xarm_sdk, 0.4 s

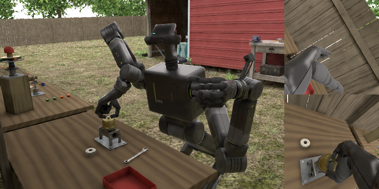R 441 -43 970, 1 1 -100, 65 -76 0, 8, tips 17 30 106, 18 63 108, 7 44 74, -10 41 66, -22 39 60. L 450 397 1194, 65 -74 16, -76 -66 1, 96, tips 15 12 123, 21 -106 124, 4 -106 125, -13 -107 122, -28 -104 102. Base. Camera 1068 800 1378, -68 -68 -28, -70 71 -4
right.set_servo_cartesian([441.2, -43.1, 970.2, 180.0, -0.5, 40.6])
right.set_gripper_position(72)
right.move_thumb(17.4, 30.4, 106.1)
right.move_index(17.7, 63.4, 107.6)
right.move_middle(6.7, 43.5, 73.9)
right.move_ring(-9.6, 40.7, 65.7)
right.move_little(-21.7, 39.0, 59.5)
left.set_servo_cartesian([449.8, 397.4, 1194.1, 3.8, -80.7, 127.2])
left.set_gripper_position(850)
left.move_thumb(15.0, 12.0, 123.1)
left.move_index(21.1, -105.6, 124.2)
left.move_middle(4.0, -106.2, 125.3)
left.move_ring(-12.6, -106.9, 121.5)
left.move_little(-28.2, -104.4, 102.2)
base.move(0.0, 0.0, 0.0)

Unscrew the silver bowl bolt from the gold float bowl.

right.set_servo_cartesian([440.1, -41.4, 969.4, 180.2, 0.0, 0.6])
right.set_gripper_position(10)
right.move_thumb(17.4, 35.4, 106.1)
right.move_index(17.7, 58.4, 107.6)
right.move_middle(6.6, 43.6, 74.1)
right.move_ring(-9.7, 40.8, 65.6)
right.move_little(-21.4, 39.0, 59.3)
left.set_servo_cartesian([450.1, 397.0, 1194.3, 3.2, -80.7, 127.7])
base.move(0.0, 0.1, 0.0)
